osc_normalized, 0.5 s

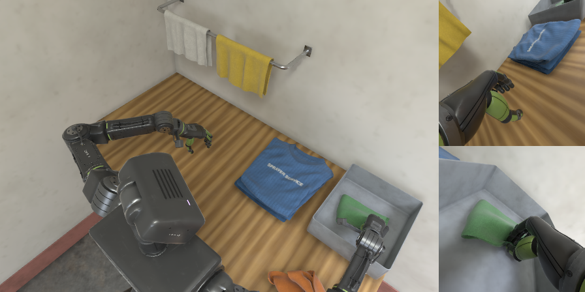R 664 -377 834, 24 1 -97, 97 1 24, 2, tips 16 41 122, 21 57 124, 4 58 124, -12 55 121, -27 57 109. L 455 298 975, 8 -5 -100, -91 41 -9, 56, tips 15 -11 124, 21 -83 126, 4 -83 125, -12 -83 122, -28 -85 109. Base. Camera -82 -291 1924, 48 43 -76, 67 -75 0

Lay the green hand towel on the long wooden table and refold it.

[0.012, 0.003, 0.165, 0.007, -0.039, -0.013, 1.00, 0.002, 0.007, -0.004, 0.001, -0.014, -0.005, 0.000, -0.007, -0.004, 0.000, -0.006, 0.001, -0.001, -0.007, 0.000, 0.000, 0.000, 0.000, 0.000, 0.000, 0.000, -0.18, 0.000, 0.000, 0.000, 0.000, 0.000, 0.000, 0.000, 0.000, 0.000, 0.000, 0.000, 0.000, 0.000, 0.000, 0.000, 0.000, 0.000, 0.000]
